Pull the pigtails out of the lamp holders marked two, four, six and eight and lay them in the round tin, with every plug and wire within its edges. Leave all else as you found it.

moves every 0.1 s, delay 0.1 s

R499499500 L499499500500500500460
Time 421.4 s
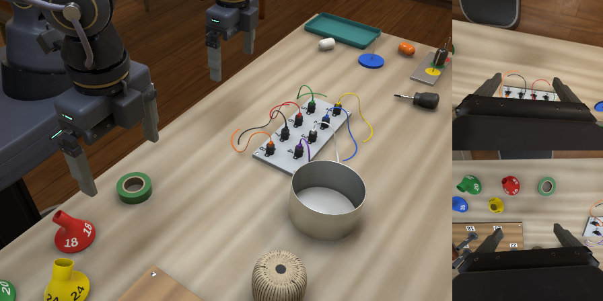C543 R465598353500600500554500584110e396503347 L503611435500600500554500584110e451502466

L506500498500501500460
L517502495500501500460
L531504492500502500500
L543506489500502499460
L550507487500502499460
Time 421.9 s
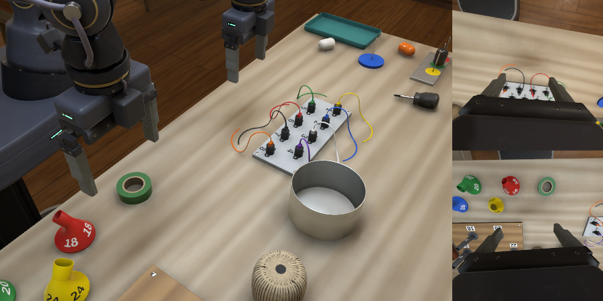C543 R465598353500600500554500584110e396503347 L513612433500600500556500583084e456505463

L553507486500502500460
L552507486500502500463
L553507486500502499500
L549513487500502499500
L543523488500502499500
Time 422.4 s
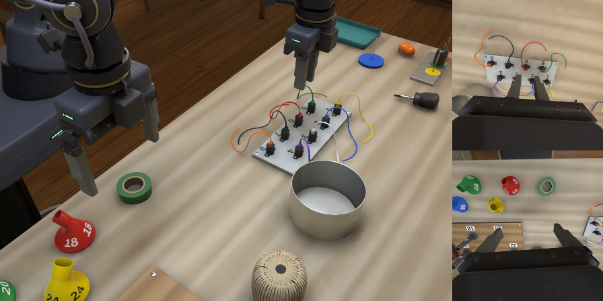C543 R465598353500600500554500584110e396503347 L541617426499600500559500581026e475519453

L529531492
L513535497
L503530500
L499522500
L499511500
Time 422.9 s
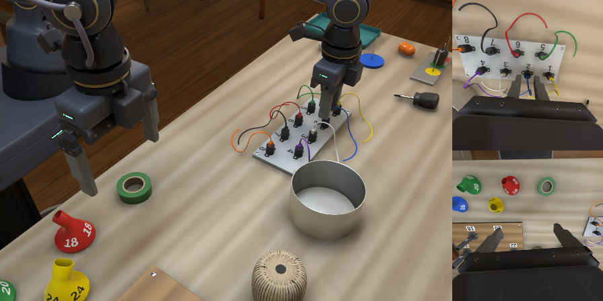C543 R465598353500600500554500584110e395503347 L552633423499600500560500580026e487535447

hold
hold
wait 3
L497498499
hold
hold
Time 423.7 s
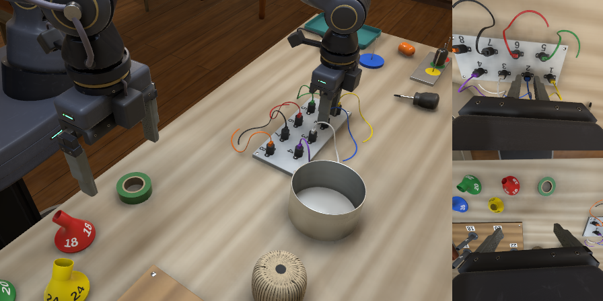C543 R465598353500600500554500584110e395503347 L551635423500600500560500580026e488536447

hold
L499499500500500500474
hold
hold
hold
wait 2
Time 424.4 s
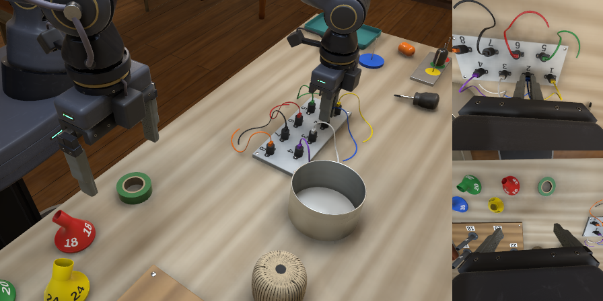C543 R465598353500600500554500584110e396503347 L551635423500600500560500580009e488536447

hold
L498497500
L498494500
L498488500
L499478500
L499465500
L498457499
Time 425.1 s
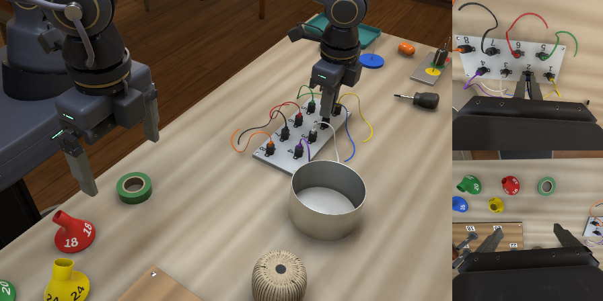C543 R465598353500600500554500584110e395503347 L551630423500600500560500580009e487534448

L498448496
L496447491
L493453480
L488463467
L485476456
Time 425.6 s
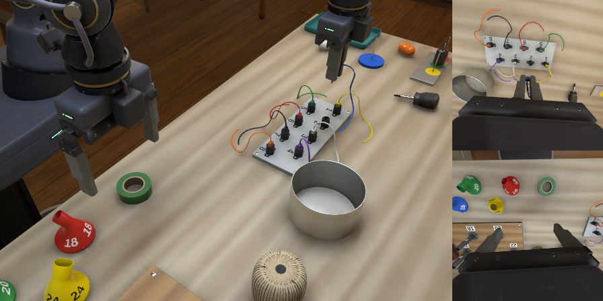C543 R465598353500600500554500584110e396503347 L550606419500600500560500580009e480524447

L483489451
L482497448
L482499448
L482499449
L483499451
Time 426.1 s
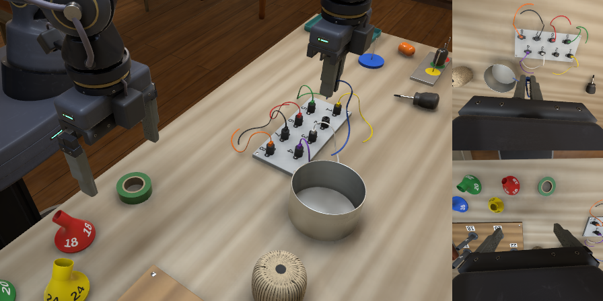C543 R465598353500600500554500584110e396503347 L541600393500600500560500580009e477523435

L486499461
L491499474
L495499487
hold
L499499500
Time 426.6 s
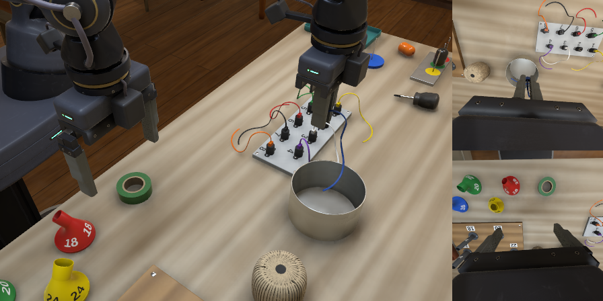C543 R465598353500600500554500584110e395503347 L535600375500600500560500580009e476526425

hold
hold
hold
hold
hold
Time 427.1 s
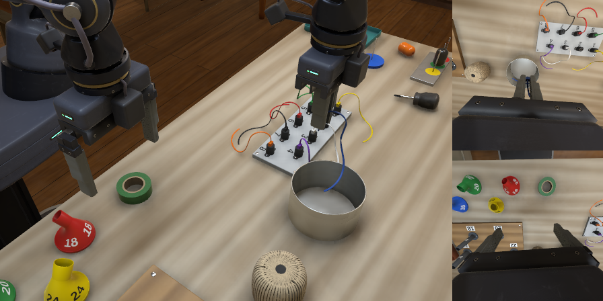C543 R465598353500600500554500584110e395503347 L535600375500600500560500580009e476526425

L499510500
L500523499
L500536498
L501542497
L501545496
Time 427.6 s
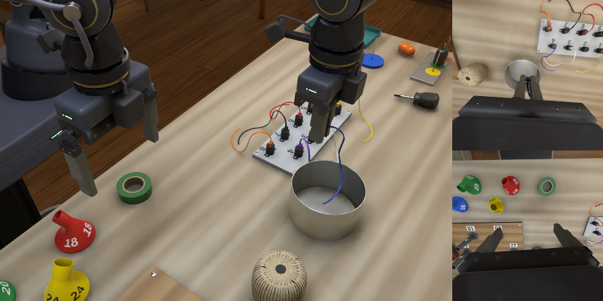C543 R465598353500600500554500584110e395503347 L536609375500600500560500580009e478529424

L501543495
L500538494
L500534494
L501528495
L501522497500500500517
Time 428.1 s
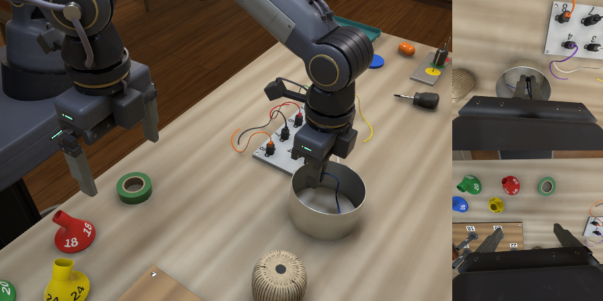C543 R465598353500600500554500584110e395503347 L537631372500600500560500580009e483540419

L500513498
hold
hold
hold
hold
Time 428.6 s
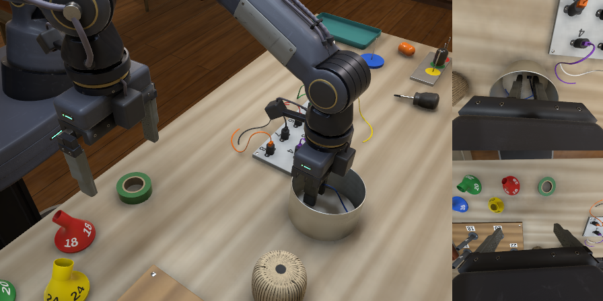C543 R465598353500600500554500584110e395503347 L537637371500600500560500580026e484544417

hold
hold
L499489500
L499476501
L498463503
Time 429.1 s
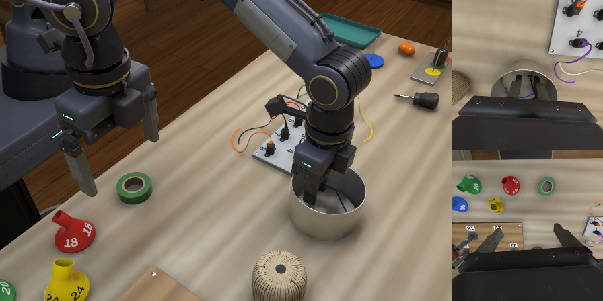C543 R465598353500600500554500584110e395503347 L537634371500600500560500580026e484543417

L498456508
L497464524
L496478539
L495490550500500500500e496476537
L494499551
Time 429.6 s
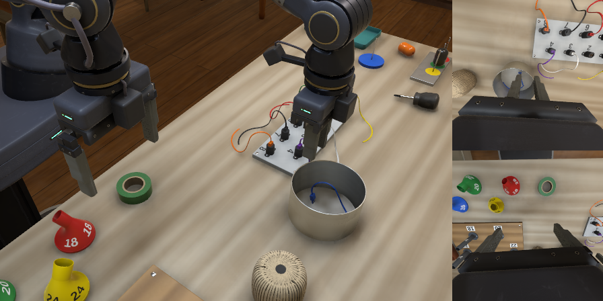C543 R465598353500600500554500584110e395503347 L536618383500600500560500580026e480530426

L495513546
L495525535
L497531520
L498529507
L499523501
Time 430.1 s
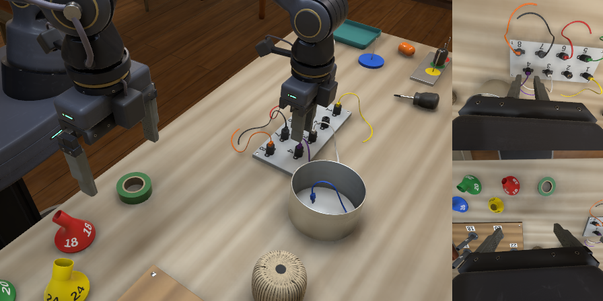C543 R465598353500600500554500584110e396503347 L535628401500600500560500580026e480526439

L499516500
L499507500
hold
L499499500
hold
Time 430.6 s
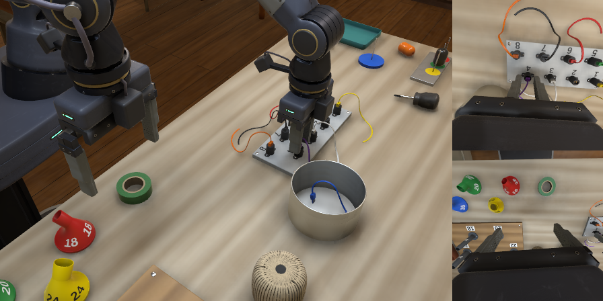C543 R465598353500600500554500584110e396503347 L534635401500600500560500580026e483530437

hold
hold
hold
hold
L499499500500500500474
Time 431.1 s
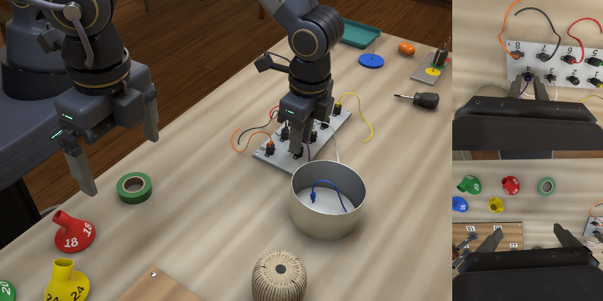C543 R465598353500600500554500584110e396503347 L534635401500600500560500580026e483530437

hold
hold
hold
hold
hold
